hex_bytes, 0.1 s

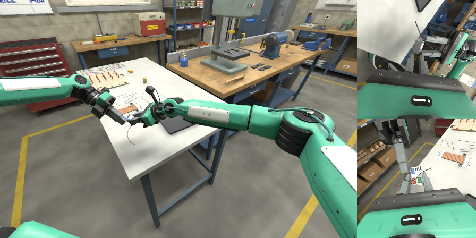R -192 404 499, -86 45 25, 27 -1 96, 31. L -233 400 479, 73 65 -20, 63 -76 -14, 13. Camera 562, 0 63 77, 100 0 0

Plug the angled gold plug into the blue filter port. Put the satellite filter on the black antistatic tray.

800800800800800800FFF7D38077FB800800800FFF
